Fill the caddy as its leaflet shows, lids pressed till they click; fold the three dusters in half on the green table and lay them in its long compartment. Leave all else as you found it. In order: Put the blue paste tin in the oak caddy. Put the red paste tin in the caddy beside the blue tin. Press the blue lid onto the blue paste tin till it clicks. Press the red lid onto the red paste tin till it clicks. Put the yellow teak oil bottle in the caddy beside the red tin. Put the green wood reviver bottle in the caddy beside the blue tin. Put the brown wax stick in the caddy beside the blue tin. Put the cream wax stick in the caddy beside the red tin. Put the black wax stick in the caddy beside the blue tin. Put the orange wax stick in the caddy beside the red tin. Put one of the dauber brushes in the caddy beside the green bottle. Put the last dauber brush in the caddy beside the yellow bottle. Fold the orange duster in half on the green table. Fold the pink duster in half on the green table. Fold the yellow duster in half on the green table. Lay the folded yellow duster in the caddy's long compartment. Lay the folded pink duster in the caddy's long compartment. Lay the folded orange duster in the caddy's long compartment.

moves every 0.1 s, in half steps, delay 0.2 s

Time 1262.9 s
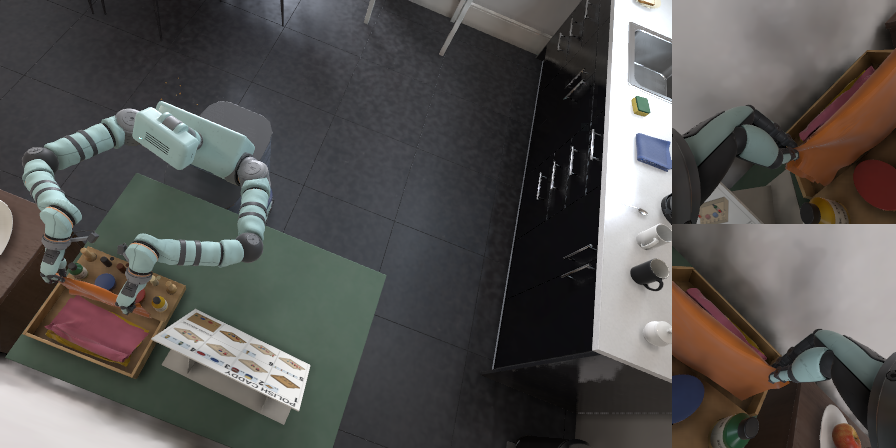C563 R360813337495599486466486407000t514533606i519544606m504545608e329800422 L409813319495599487533514593000t513469605i518459605m504461603e487799365

R501496502
hold
hold
hold
hold
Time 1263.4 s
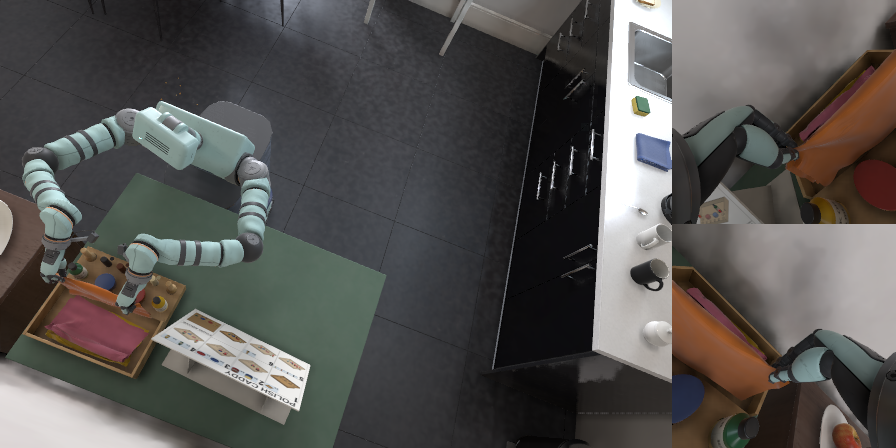C563 R360813336495599487466486407000t514533606i519544606m504545608e329800422 L409813319495599487533514593000t513469605i518459605m504461603e487799365

hold
hold
R500502500502500499500 L500502500
R499510498 L497510497
R496516489502500499500 L494518487502500499500
R492520477502500499500 L491520480
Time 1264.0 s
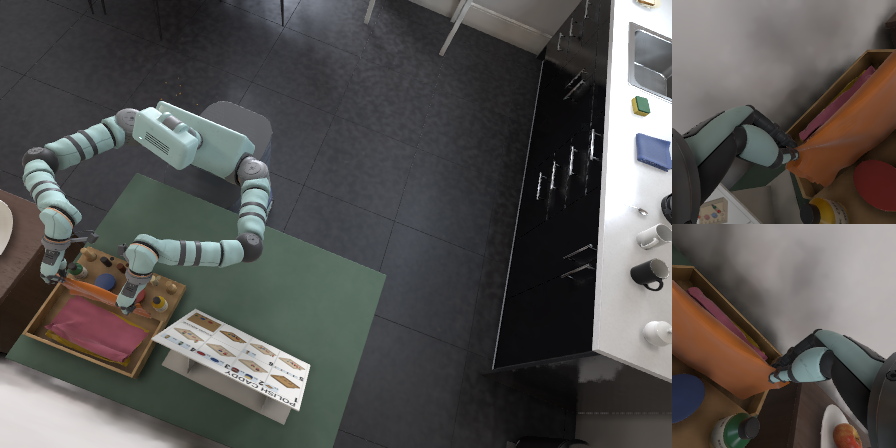C563 R360814336496599487466487407000t514533606i519544606m504545608e329800421 L409814318495599487533514593000t513469605i518459605m504461603e487799365

R488520472 L490518472
R487514468 L489512468500500500500
R489512468500500500500 L487512468
R489512468 L489514468500500500500
R489514468500500500500 L490516470
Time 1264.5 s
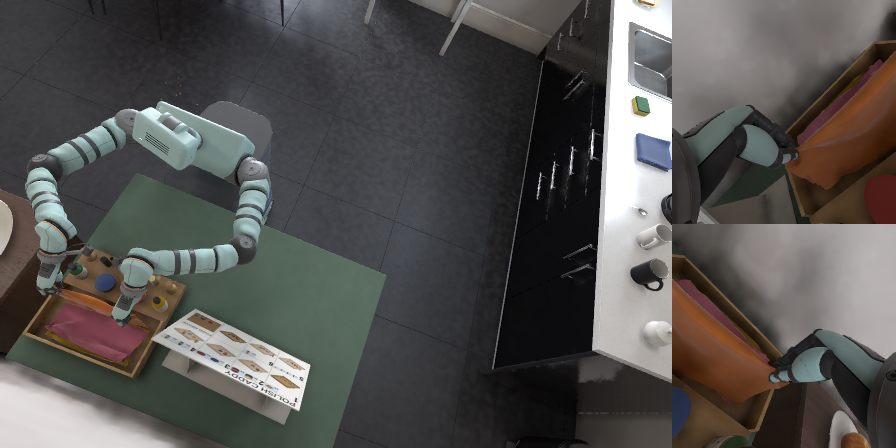C563 R357820328496599489466488407000t514533606i519544606m504545608e332804418 L406819311496599489533512593000t513469605i518459605m504461603e483802364

R490518470 L490516470500500500500
R488520472500500500500 L490518470
R489522474502500499500 L488522472500500500500
R492524475 L490524476502500499500
R492526475500500500500 L492524477
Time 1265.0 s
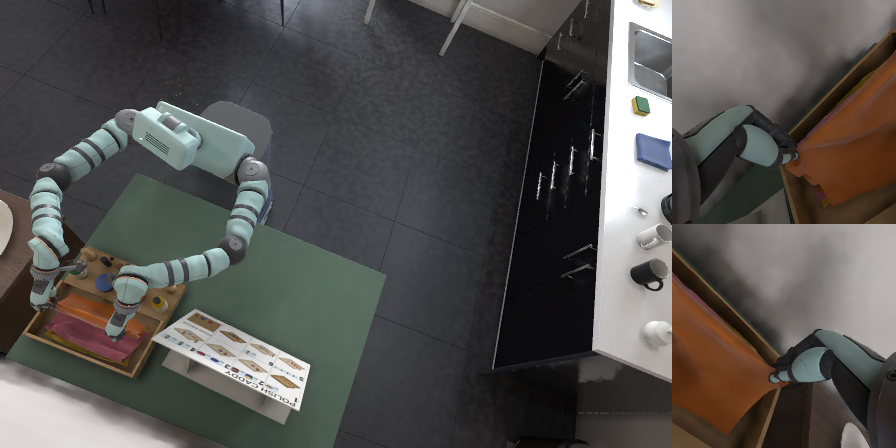C563 R353826319497600491466490406000t514533606i519544606m504545608e338807413 L403825301496599490534510594000t513469605i518459605m504461603e475805364

R492528477 L493526479500500500500
R494528481500500500500 L494530481
R495530485502500499500 L494532483500500500500
R495532487 L495532487502500499500
R497530491 L497530491
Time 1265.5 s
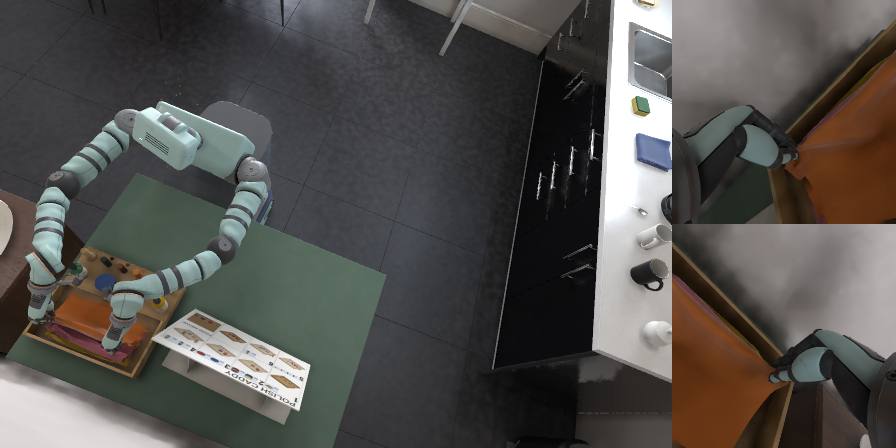C563 R351834312498600493466492406000t514533606i519544606m504545608e345810409 L400834294497600492534509594000t513469605i518459605m504461603e467809365

R496524493500500500500 L497524492
R497516497 L499516496
R501508502500500500500 L500508500500500500500
R501502504 L501502504
hold
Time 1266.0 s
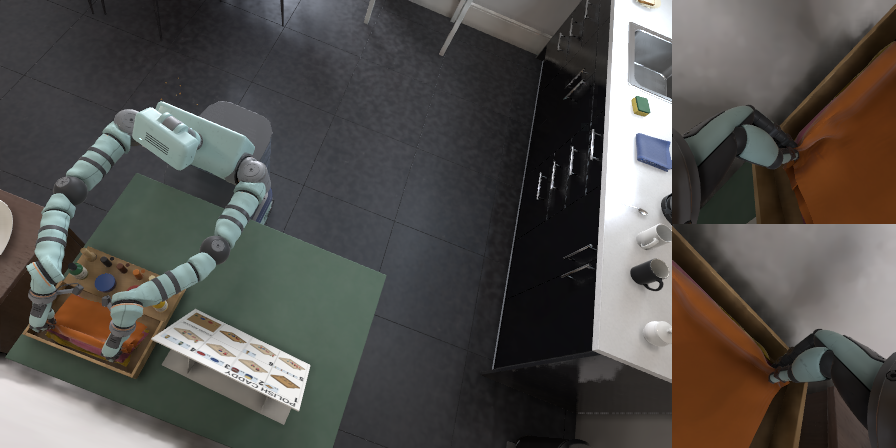C563 R350842308498600494466493406000t514533606i519544606m504545608e349813407 L399842291497600493534507594000t513469605i518459605m504461603e462812366

hold
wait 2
R503498508 L504498507
L507498508
R503496508
hold
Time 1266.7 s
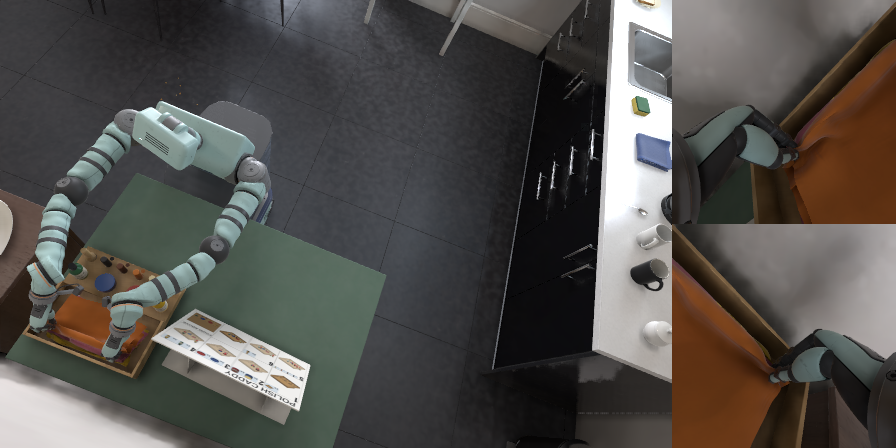C563 R350842308498600494466493406000t514533606i519544606m504545608e349813407 L399842290497600493534507594000t513469605i518459605m504461603e462813366

hold
hold
Rt502531486i497481491m500487492 Lt503475488i498516492m500503498
Rt501516494i498493497m499496496 Lt501487494i499504497m499495500
Rt500497498i499507499m500507497 Lt500502499i500490500m499487502
Rt500490498i500513500m501511498 Lt500508500i500486500m499485502
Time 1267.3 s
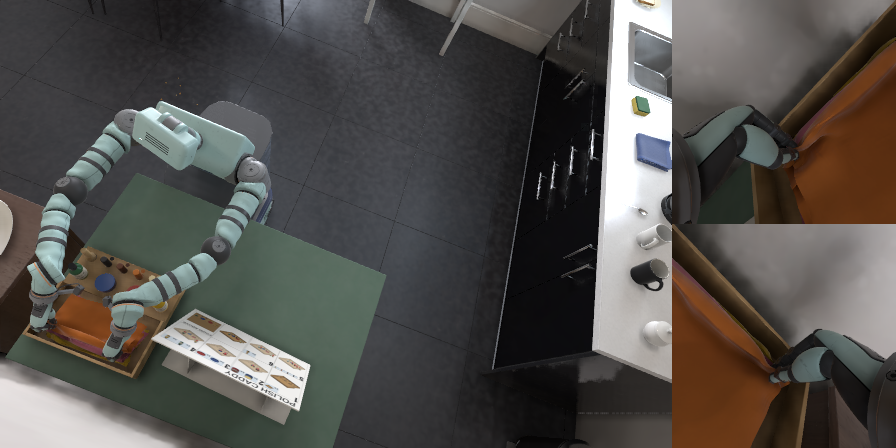C563 R350842309498600494466493406000t513533606i518544606m502545607e349814407 L399842291497600493534507594000t513469605i518459605m504460603e463813366

Rt500488498i500512499m501511499 Lt500511501i500486500m500487502
Rt500491499i500508499m501506500 Lt500508501i500492501m500494501
Rt500496500i500502499m500502500 Lt500503500
Ri500499500
Rm500499500 Li500501500
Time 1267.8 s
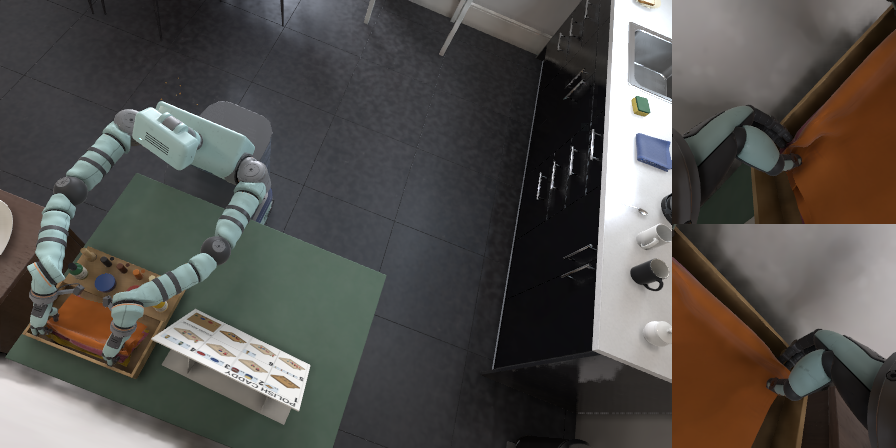C563 R350842309498600494466493406021t513523604i518557605m504556605e349814407 L399842291497600493534507594021t513477604i518444605m504444606e463813366

Rt500501500
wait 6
R502492506 L502492506
R503486508 L502486506
R503476509 L504476507
R501468510 L505466509
R501464510 L504462511
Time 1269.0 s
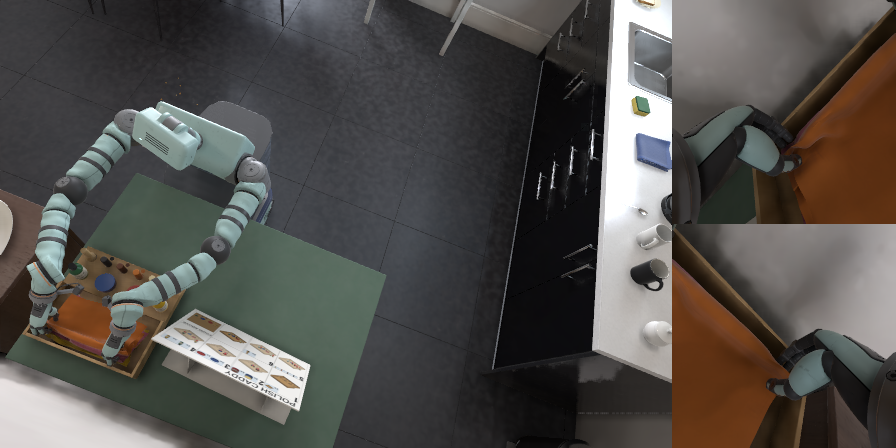C563 R350841309498600494466493406020t513523604i518555605m504555605e349813407 L399841291497600493534507594020t513477604i518444606m504444606e462812366

R503464509 L504464511
R503468508 L505470509
R501474508 L505472509
R503478508 L503480508
R503486508 L502486506
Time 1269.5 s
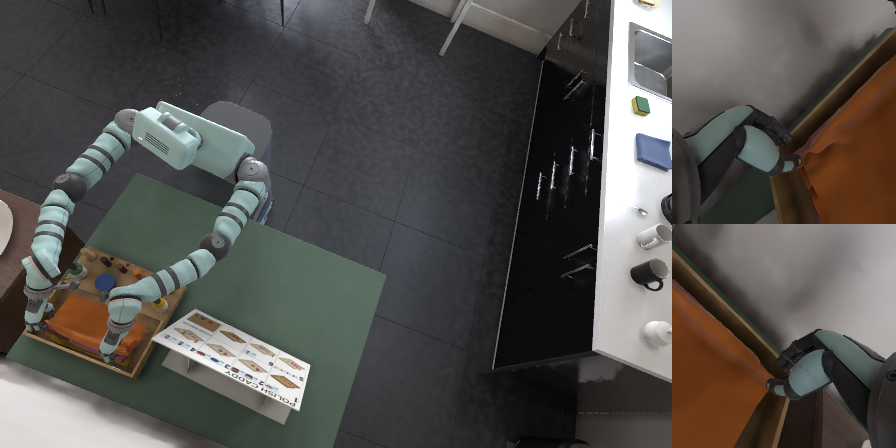C563 R350833310498600494466493406020t513523604i518555605m504555605e350809407 L400832292497600493534507594020t513477604i518444606m504444606e462808367

R503494508
hold
hold
R501486510t500494500i500507500m500507500 L506486511t500506500i500494499m500495499
R503472516t500488500i500512500m500512500 L508472516t500511501i500489500m500489500
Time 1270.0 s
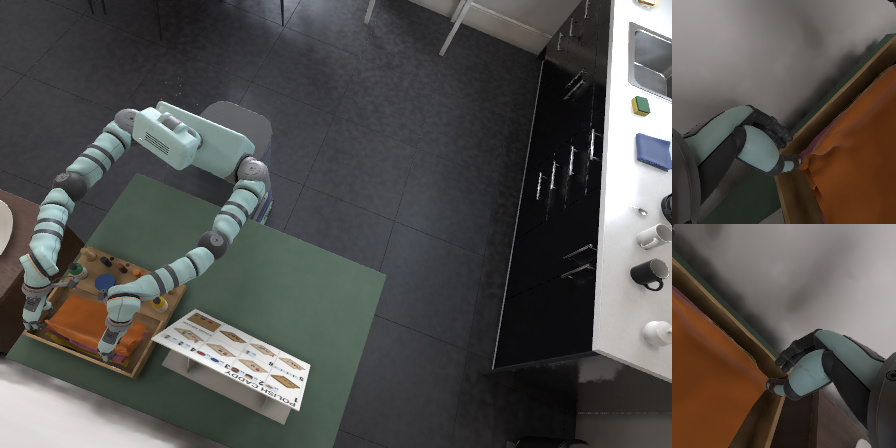C563 R350830310498600494466493406020t513523604i518555605m504555605e351807407 L400830292497600493534507594020t513477604i518444606m504444606e461806368

R508450525t500483500i500517500m500517500 L510452524499500498500t500516500i500484500m500484500
R511432532t500482500i500518500m500518500 L513434532t500518500i500483500m500483500
R512428540t500485500i500514500m500514500e491466511 L518430540t500515500i500486500m500486500e515466501
R514434548e481470517 L519434549m500491500e527468499
R517446557 L521446556i500496500
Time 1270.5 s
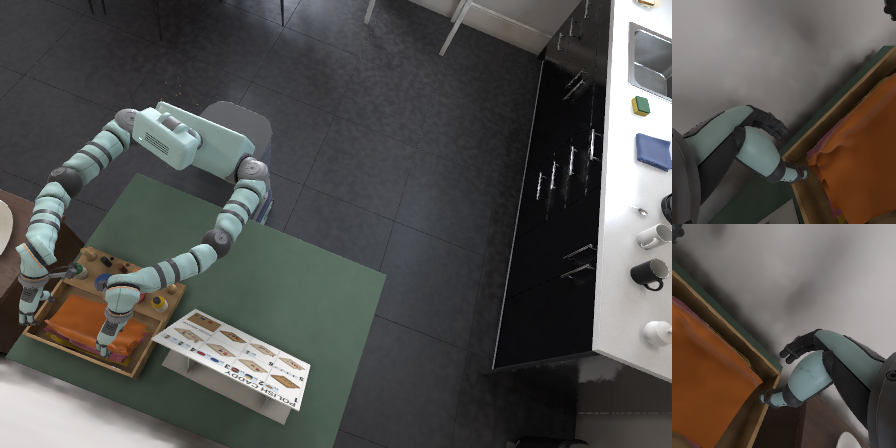C563 R351820314498600493466493406053t513507604i518573605m504572605e349803409 L401820296498600493534507594051t513492605i518428606m503428606e464802368

R518458566 L524460564502498499500
R518470572 L526472571
R520480578 L526480576
R523486579502500499500 L526484578
R523488579 L528488577
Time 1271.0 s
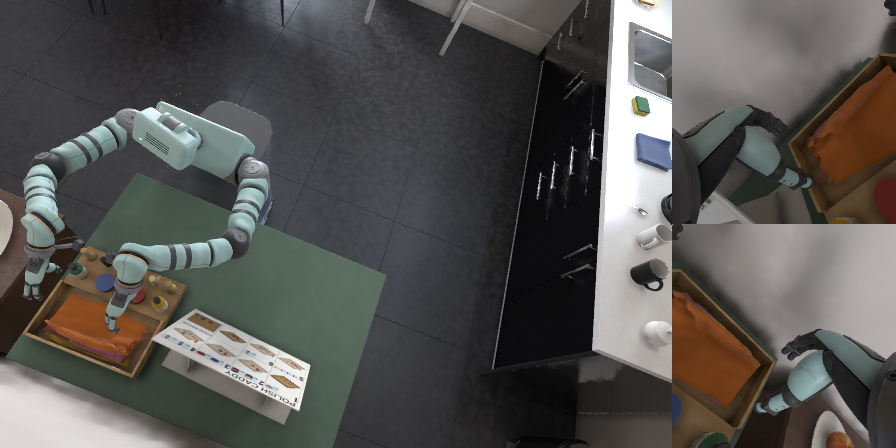C563 R356807332497600493466492406070t513498604i518580605m504580605e337798416 L408807313498600492533508594069t513502605i518420606m503419606e477796366

R522490577 L528490577
R522488577 L526488578
R522486577 L526488576
R520488578 L526488576
R519490569 L523488568
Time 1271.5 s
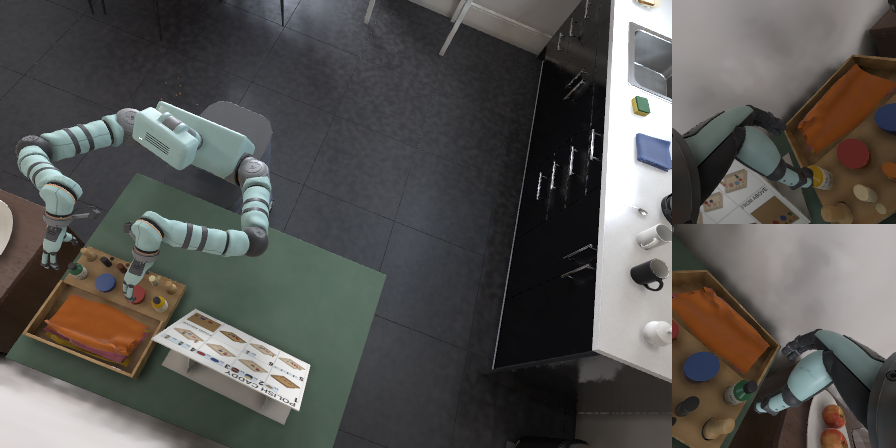C563 R362804353497600492466492406070t513498604i518580605m504581605e326794427 L415804334498600492533508594069t513502605i518420606m503419606e491792367

R518490559 L520490559
R512492542 L516494541
R507494525 L510494524
R504496511 L504496511
hold
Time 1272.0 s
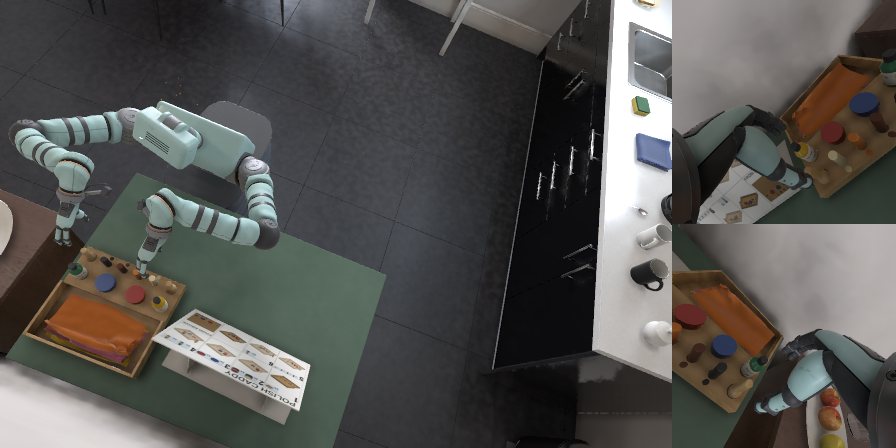C563 R366802368497600493466492406070t513498604i518580605m504581605e321789436 L420802349498600492533508594069t513502605i518420606m503419606e499786371

hold
hold
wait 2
L499496503
R502496499 L498496501
hold
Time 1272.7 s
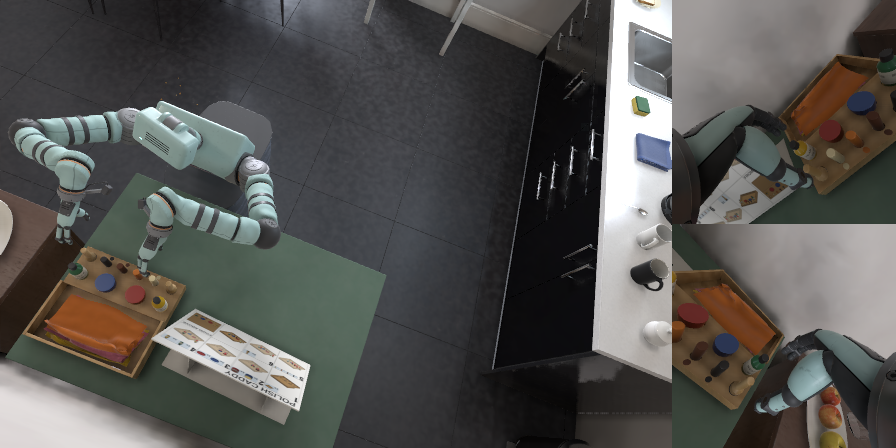C563 R366802369497600493466493406070t513498604i518580605m504581605e321788437 L420802350498600493533507594069t513502605i518420606m503419606e499785372

hold
hold
R499498496t500506500i500495500m500495500 L499498496t500497500i500503500m500505500
R497500486 L495500487
R495504468t500506500i500495500m500495500 L489504474502500499500t500497500i500503500
R491506455t500505500i500495500m500495500 L485506461t500497500i500503500m500505500
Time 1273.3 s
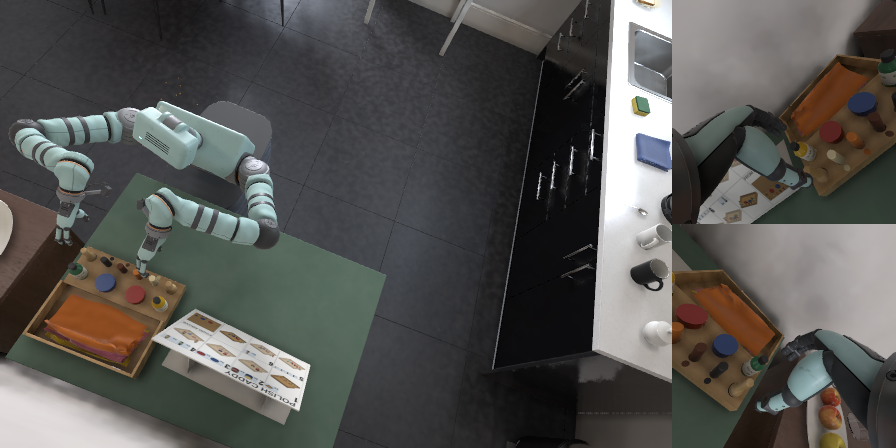C563 R366802368498600494466493406065t513501604i518578605m504578605e321789436 L420802349498600493533507594066t513500605i518421606m503422606e499786371

R490506451t500505500i500495500m500495500 L483508455502500499500t500497500i500503500m500505500
R490506451t500505500i500495500m500495500 L483506457t500497500i500503500m500505500
R491504450t500505500i500495500m500495500 L481504458501500502500t500497500i500503500m500505500
R491504450t500505500i500495500m500495500 L483504457501500502500t499497500i500503500m500505500
R491504450t500505500i500495500m500495500 L483506457500500500500t499497500i500504500m500505500
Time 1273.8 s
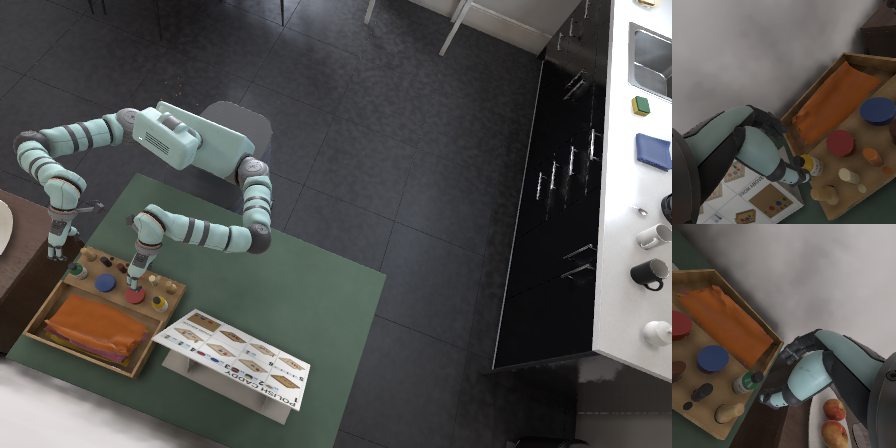C563 R363805354498600494466494406050t513508604i518570605m504571605e325792430 L415805337499600496533504594056t513496605i518426606m504429606e493790369

R491504450t500504500i500495500m500495500 L481508458500500500500t500497500m500505500
R490506451t500504500i500495500m500495500 L481506458500500500500t500497500i500504500m500506500
R490506451t500504500i500495500m500495500 L483504457500500500500t500497500i500504500m500506500
R490504451t500504500i500495500m500495500 L483506457500500500500t500497500i500504500m500506500
R491504450t500504500i500495500m500495500 L481508458t500496500i500505500m500506500
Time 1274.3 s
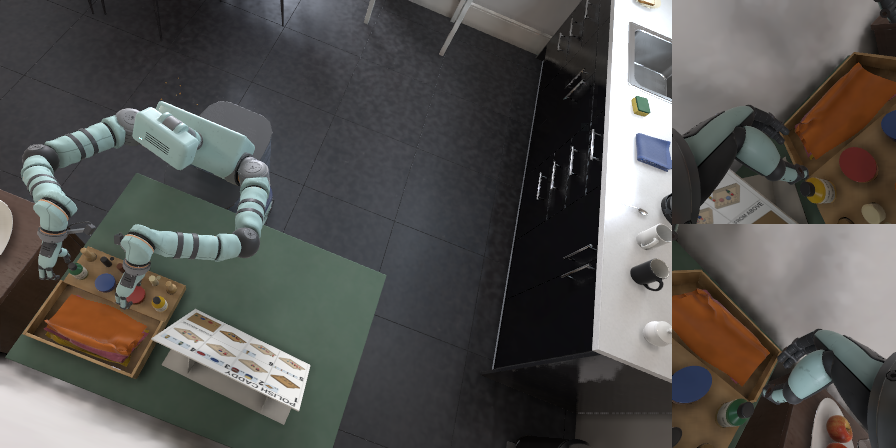C563 R361807341498600494466494406037t513514604i518563605m504564605e331796421 L410807326499600498533502594046t513492605i518430606m504436606e485794367

R491506450t500504500i500495500m500495500 L482510460500500500500t500496500i500505500m500506500
R490508453t500504500i500495500m500495500 L485514461502502499500t500496500i500506500m500506500
R491516456t500504500i500495500m500495500 L486522467t500495500i500506500m500506500
R493524460t500504500i500495500m500495500 L488532472t500494500i500506500m500506500
R493534468t500504500i500495500m500495500 L490538478t500494500i500506500m500505500
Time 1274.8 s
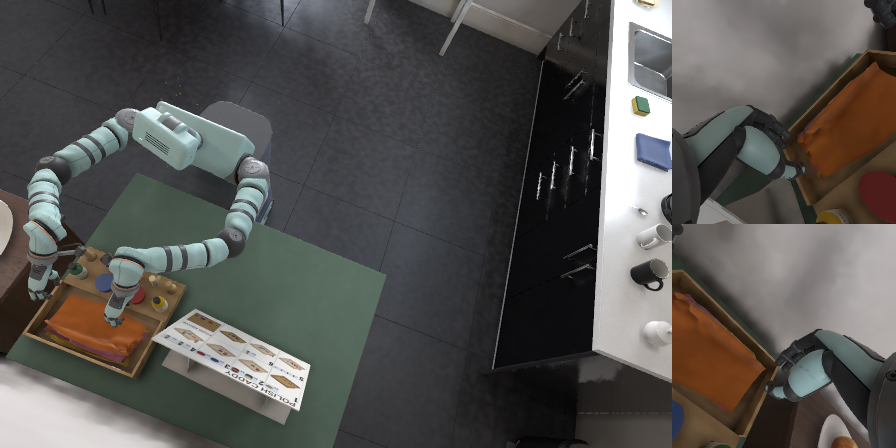C563 R358809326498600495466494406024t513520604i518556605m504556605e341798414 L405810313500600501534499594033t513487605i518438606m504445606e474797367

R494540477t499504500i500495500m500495500 L493542486t500494500i500507500
R495546485t499505500 L497544492t500494500i500507500
R497548492t500505500 L499544496t500494500i500507500
R499550496t500505500 L499546498t500494499
R499550498t500503499i500497499m500499499 L499546498t500493499
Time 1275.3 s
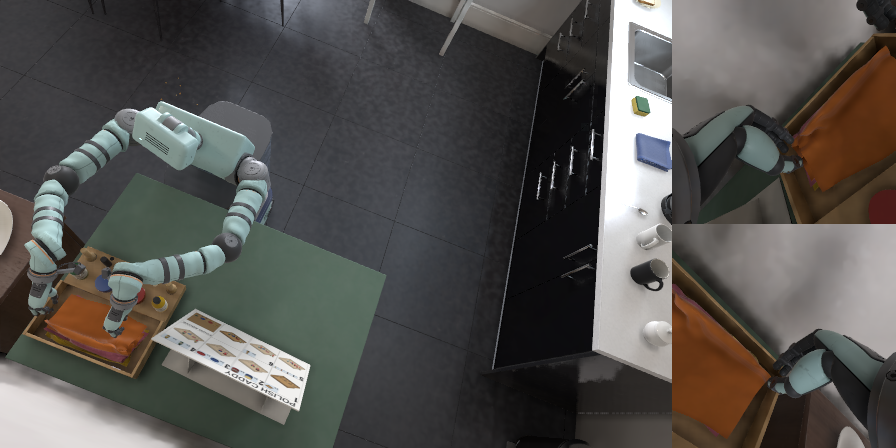C563 R356822317497600494466493406010t512526605i518548606m504549605e345804410 L403823307500600500534500594015t513478605i518448606m504452606e471803365

R499550498t501510496i500493497m500496498 L499546498t500494500
R497550499t500503500i500498500m500499500 L499546498
R499544498t501508498i500496499m500498500 L499540498t500496499i500504499m500502499
R499536498t501513495i499492497m500496499 L500534500t500498500i500500499m500500499
R500526500t500497501i500503501m500501501 L501522502
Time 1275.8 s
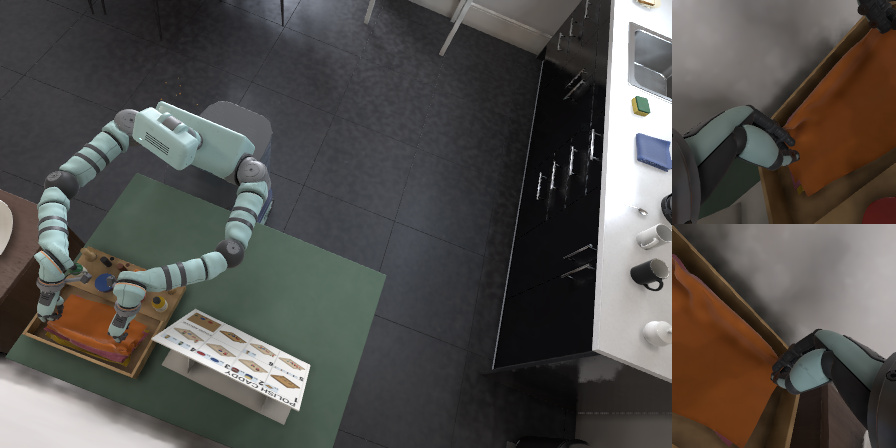C563 R355837315497600494466493406000t513534603i518545605m504546604e342812410 L402837305500600500534500594005t513470605i518452606m504452606e473810364

R501514502 L501512502i500498500m500499500
hold
Rt500497501
hold
hold
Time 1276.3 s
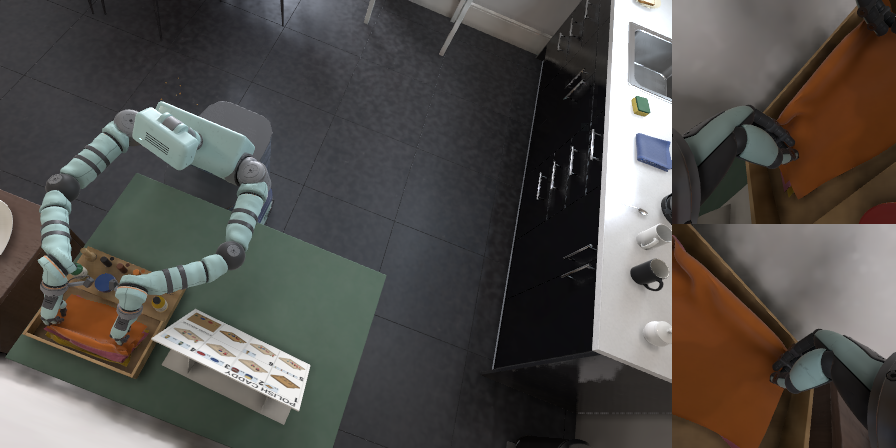C563 R355842315497600494466493406003t513531604i518547606m504547606e342816410 L402842305500600500534500594004t513469605i518452605m504452605e474814363

R501500504 L501500502
R501502502 L503502501
R497504499 L501506497
R496506495 L500506494
R497504491 L497504492
R496498489 L495500491
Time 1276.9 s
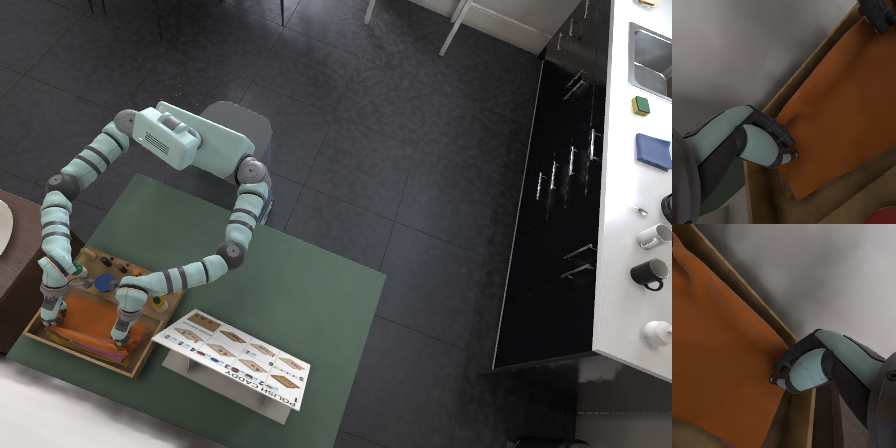C563 R354844314498600494466493406003t513531604i518547606m504547606e342816410 L402844304500600500534500594004t513469605i518452605m504452605e474815363

R495494491 L496496489
R496494493 L497494491
R498496494 L499494496
R501496497 L499496498
hold
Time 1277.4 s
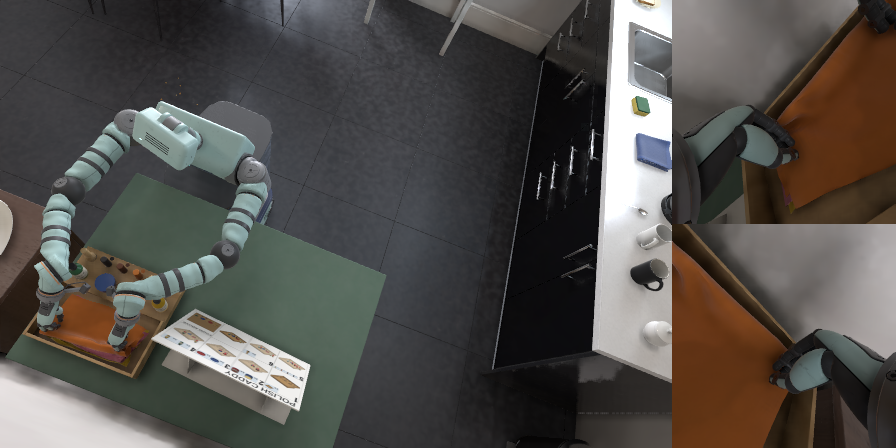C563 R353844310498600494466493406003t513531604i518547606m504547606e346816408 L400844300500600500534500594004t513469605i518452605m504452605e470815364

hold
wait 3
R500498506
hold
R500496506
hold
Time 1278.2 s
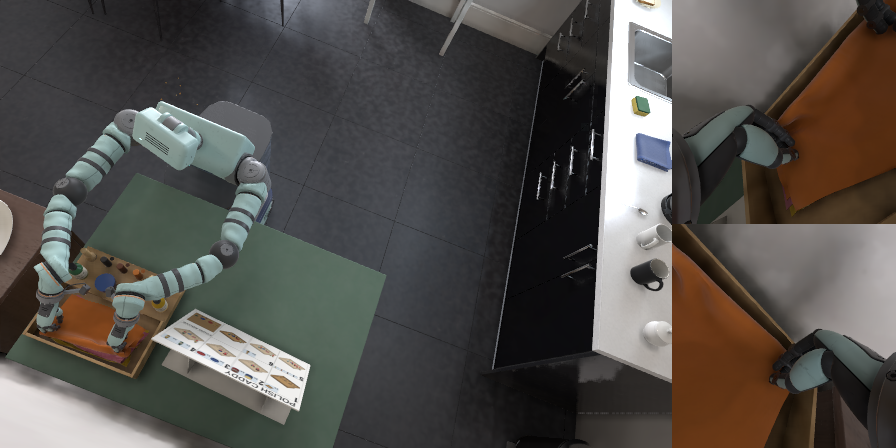C563 R353844310497600494466493406003t513531604i518547606m504547606e348816407 L400844300500600500534500594004t513469605i518452605m504452605e469815364

R502496506
hold
R501496502 L501496502
R499496498 L499496498
R499496498 L499494496
R499498498 L499494496
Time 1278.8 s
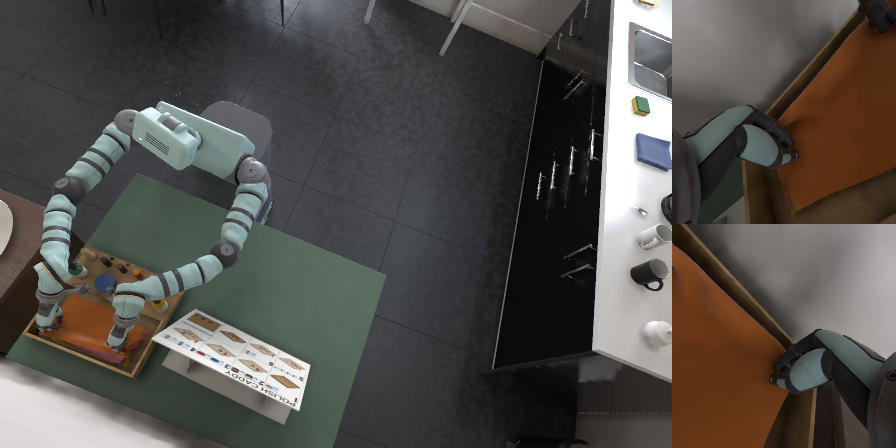C563 R353844310498600494466493406003t513531604i518547606m504547606e348815407 L400844300500600500534500594004t513469605i518452605m504452605e469815364

R499498498 L499496496502498499500
R500496500 L499496496
R501496502
L503496503498500501500
hold
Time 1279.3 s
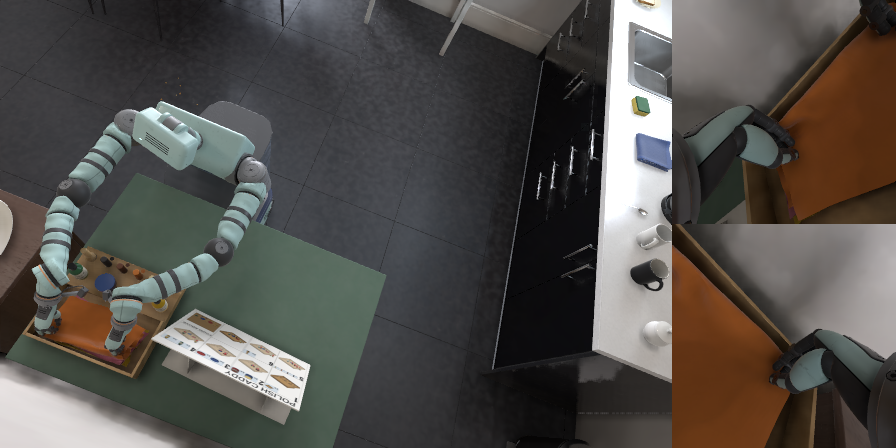C563 R352844308498600494466493406003t513531604i518547606m504547606e351815406 L399844297500600501533499594004t513469605i518452605m504452605e464814365

hold
hold
hold
hold
L502498506
hold
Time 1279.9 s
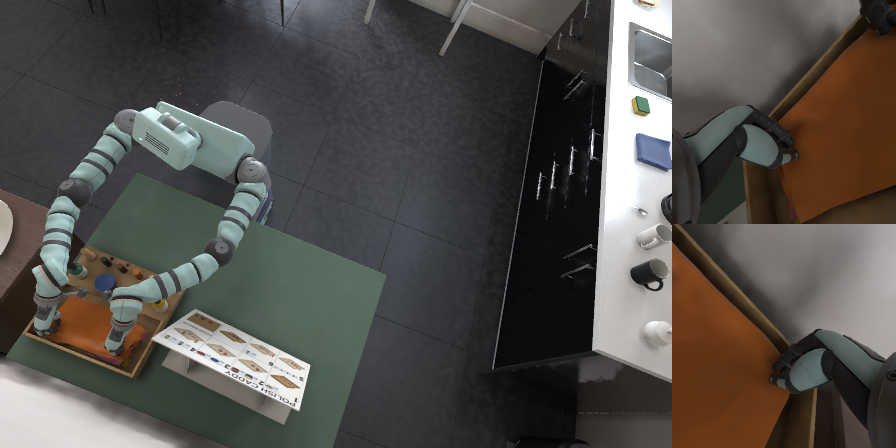C563 R352844307498600494466493406003t513531604i518547606m504547606e352815406 L399844297500600501533500594004t513469605i518452605m504452605e465814365

L502496506
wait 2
R503492508 L502492506
R503484508 L502484506
R501472510 L504472505498500501500
R503464514 L503462508496502501500
R505460513 L503460508
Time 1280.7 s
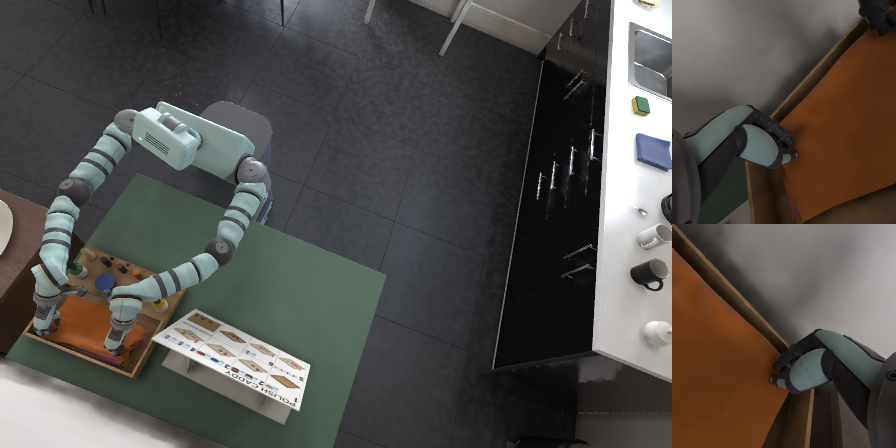C563 R352843307497600494466493406003t513531604i518547606m504547606e352814406 L399843297500600501533499594004t513469605i518452605m504452605e465813365

R504460511 L504460507498500501500
R502464512 L502464506496500501500
R502468512 L502468506
R503476509 L502476506
R503484508 L502484506
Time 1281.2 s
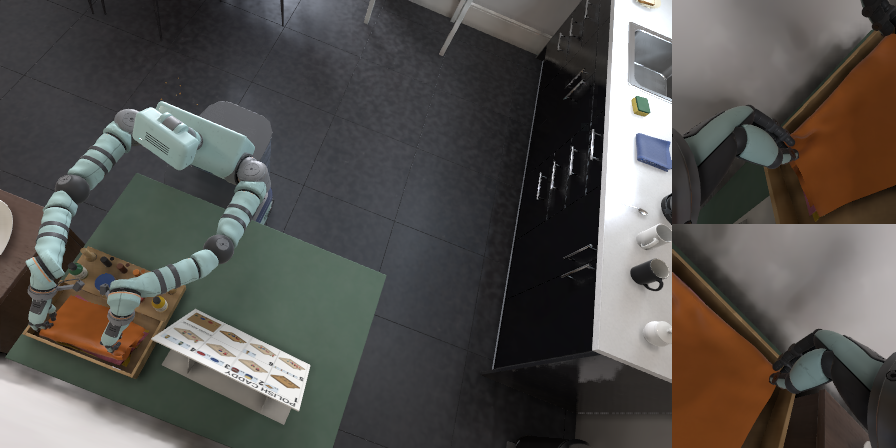C563 R353832309497600494466493406003t513531604i518547606m504547606e352809406 L400832298499600497534503594004t513469605i518452605m504452605e465809366

hold
hold
hold
R502488512t500495500i500505500m500506500 L504486507498500501500t500506500i500495500m500494500
R502474518t500489500i500511500m500511500 L508472510t500512500i500489500m500489500
R505454528t500485500i500516500m500515500 L510452516496500501500t500516500i500484500m500484500
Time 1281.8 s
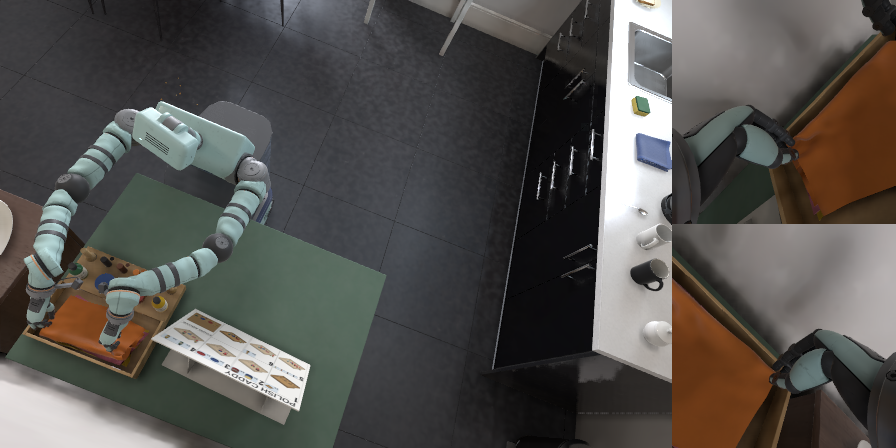C563 R353830310498600494466493406003t513531604i518547606m504547606e352808406 L400830298499600497534503594004t513469605i518452605m504452605e464807366

R508438537499500498500t500482500i500518500m500516500e484474514 L513436521t500518499i500482500m500483500
R507432546t500482500i500518500m500518500 L518430528497500503500t500519499i500482500m500482500
R509434550t500481500i500518500m500519500 L520432535t500519500i500482500m500482500
R512444555t500481499i500518499m500519499 L524444545498500501500t500518500i500482500m500482500e532476500
R513454563t500484498i500515498m500516499 L527456554t500515499m500485500
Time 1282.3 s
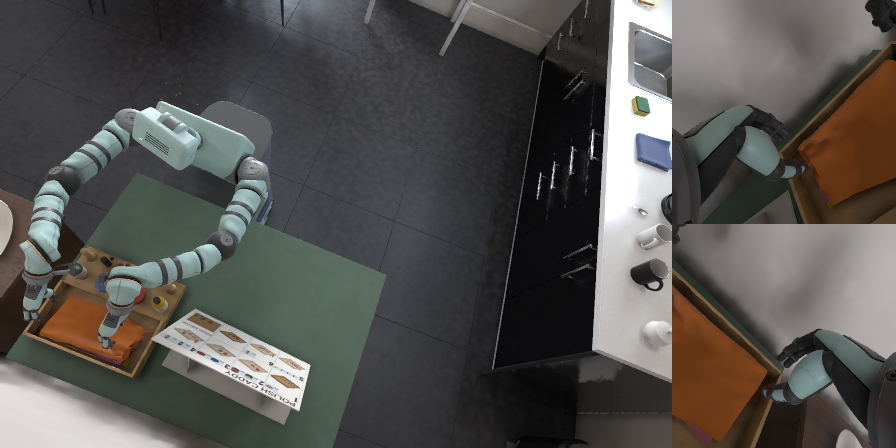C563 R354817317498600493466492406044t513511605i518568606m504567606e346802410 L402816302497600494534506594045t513489604i518431605m504431605e469802366

R515466569 L528470564i500492499
R519474574t500495499 L528476569
R520480576 L528482569502498499500
R518482576 L528484571
R520482576502498499500 L528486571502500499500
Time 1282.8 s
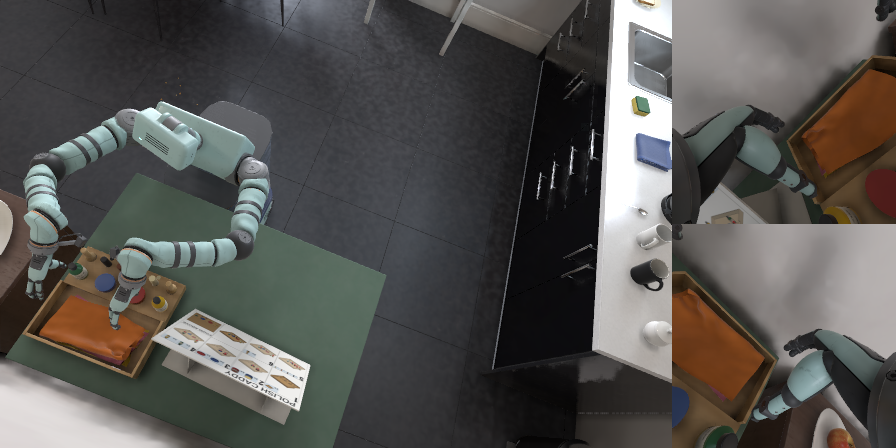C563 R358807334498600492466492406081t513490603i518589604m504589605e334799418 L409806317497600492534508594080t513510604i518412604m503411605e482796366

R520482576 L528484569
R520484576 L528484569
R519484574 L528484569
R516484566 L526486563
R516486558 L521488554
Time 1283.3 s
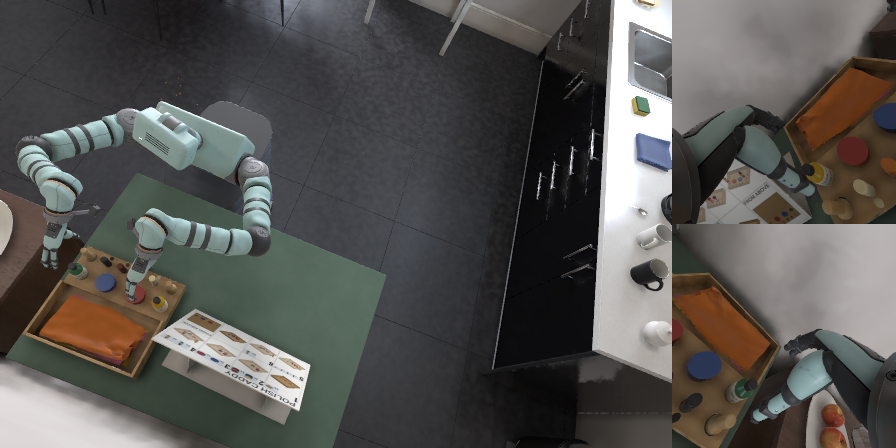C563 R362803355498600492467491406081t513489603i518589604m504590605e325794428 L417803335497600492533509594080t513510603i518411604m503410605e494791368

R512490540 L515490537
R507492525 L510494524
hold
R501496504 L501496504
hold
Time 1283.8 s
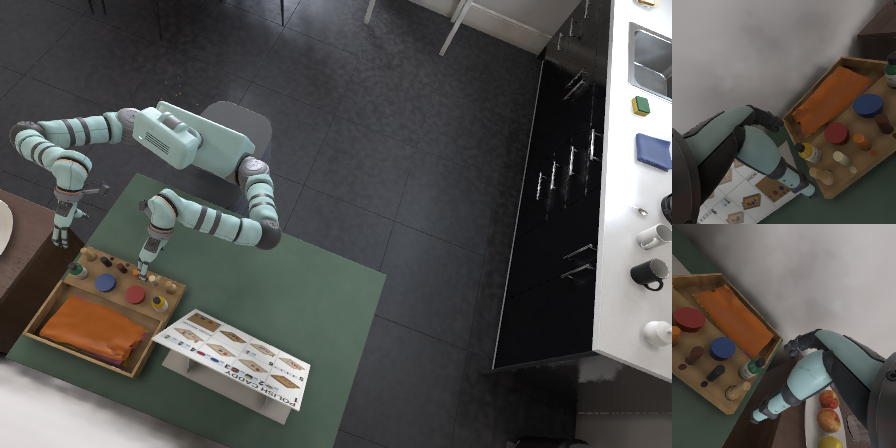C563 R366800368498600492467492406081t513489603i518589604m504590605e321789436 L422800348497600492533508594080t513510603i518411604m503410605e500786371

hold
R501496504
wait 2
R502496499
L501496502
hold
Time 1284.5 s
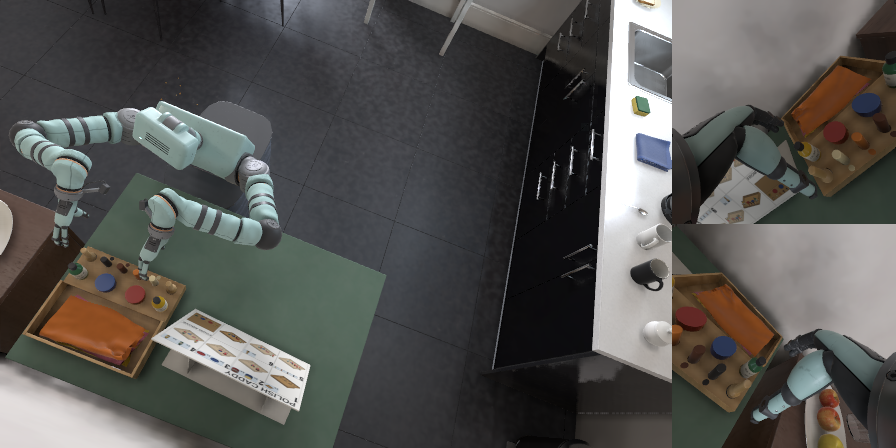C563 R366800368498600493467493406081t513489603i518589604m504590605e321789436 L422800348497600493533508594080t513510603i518411604m503410605e500786371

hold
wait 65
B498500500
B489500500
L501496504 B476500500
R505490513 B462500500
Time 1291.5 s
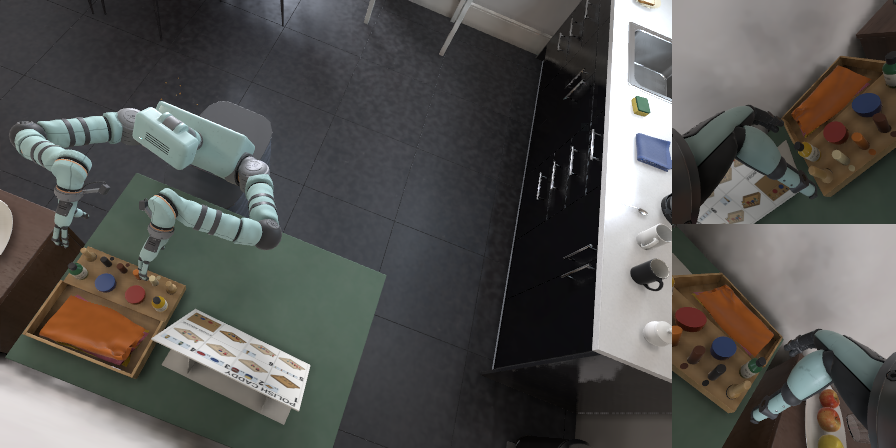C563 R366800368498600493467493406081t513489603i518589604m504590605e322789436 L422800348497600493533507594080t513510603i518411604m503410605e500786372

B451500500
B445500500
B442500500
B443500500
B448500500
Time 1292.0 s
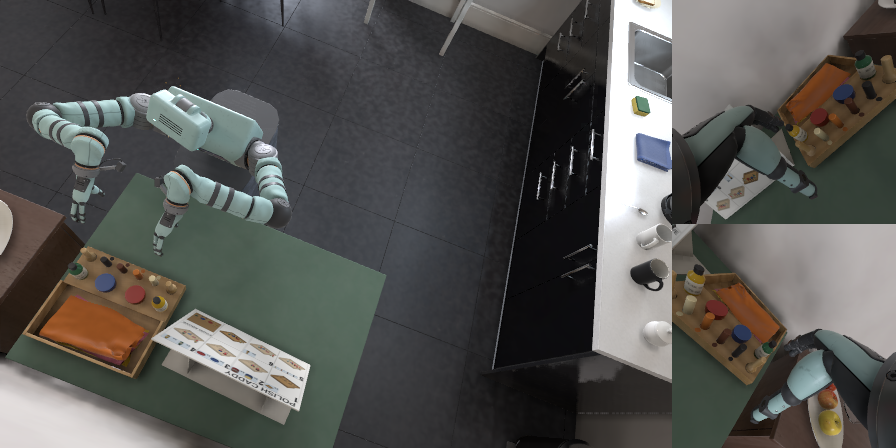C563 R373799390498600493467492406081t513489603i518589604m504590605e329789457 L429800370497600493533508594080t513510603i518411604m503410605e508786393

B457500500
B468500500
B481500500
hold
hold
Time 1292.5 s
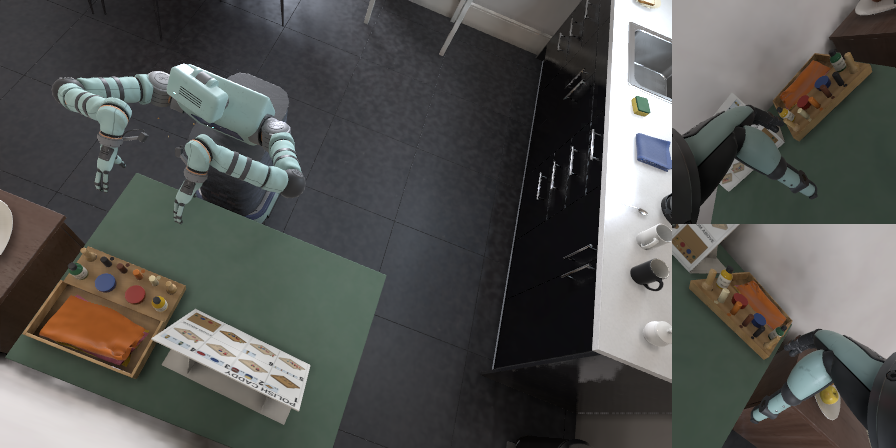C563 R382799413498600493467492406081t513489603i518589604m504590605e338789481 L438800393497600493533508594080t513510603i518411604m503410605e516786417

hold
hold
hold
hold
hold
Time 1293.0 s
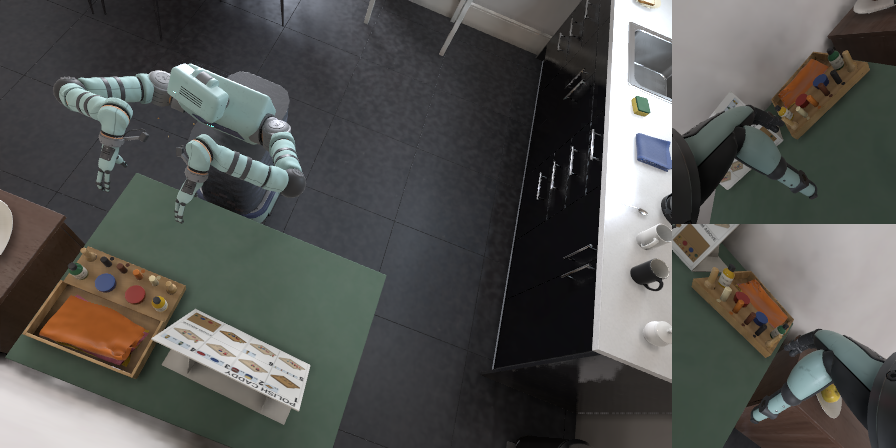C563 R382800414498600493467493406081t513489603i518589604m504590605e338789483 L438800394497600493533507594080t513510603i518411604m503410605e517786418

hold
hold
hold
R501496504
hold
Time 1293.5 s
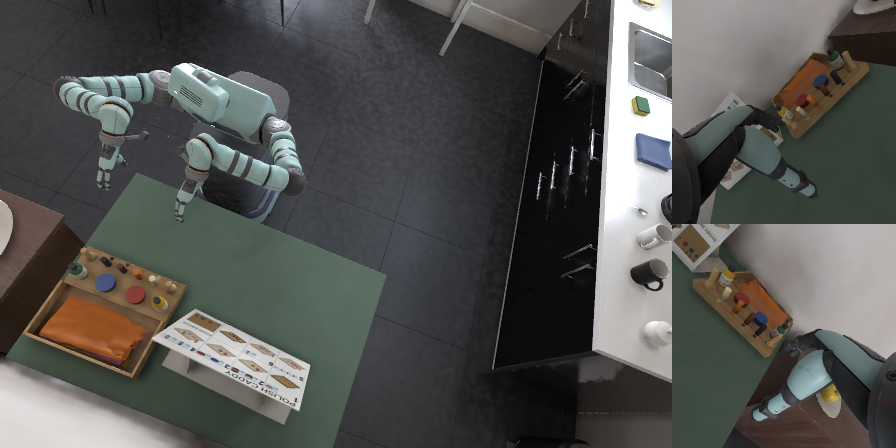C563 R382800415498600493467493406081t513489603i518589604m504590605e338789483 L438800395497600493533507594080t513510603i518411604m503410605e517786418

hold
hold
hold
hold
hold
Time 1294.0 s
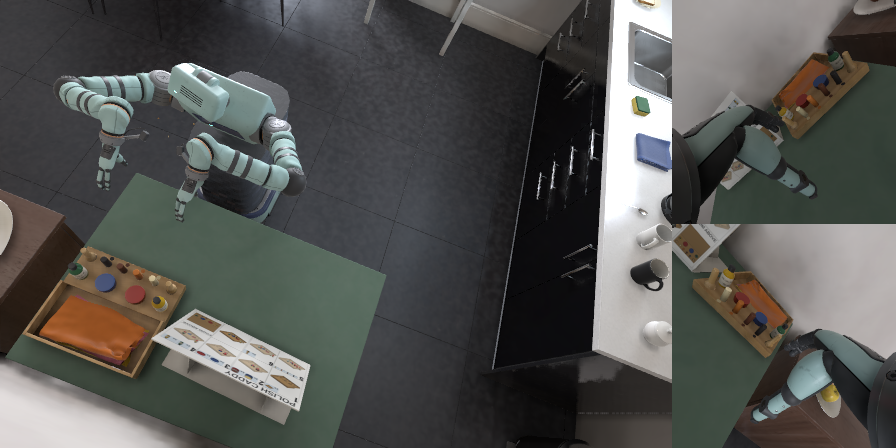C563 R382800415498600493467493406081t513489603i518589604m504590605e338789483 L438800395497600493533507594080t513510603i518411604m503410605e517786418

hold
hold
hold
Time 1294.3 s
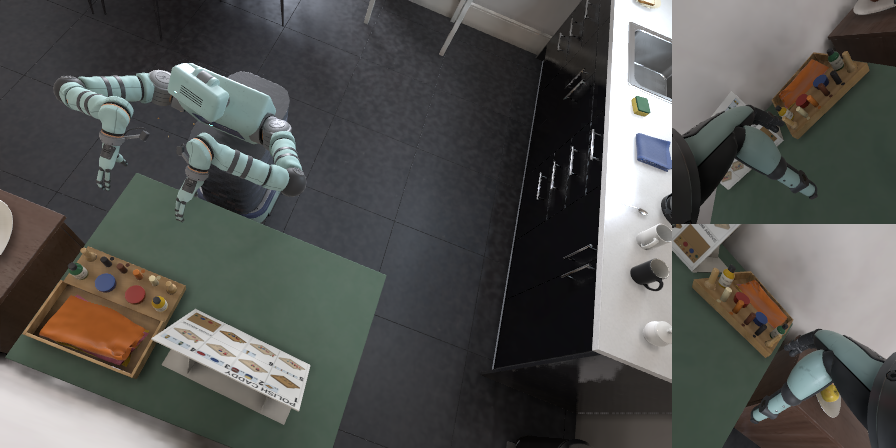C563 R382800415498600493467493406081t513489603i518589604m504590605e338789483 L438800395497600493533507594080t513510603i518411604m503410605e517786418

hold
hold
hold
hold
hold
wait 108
done
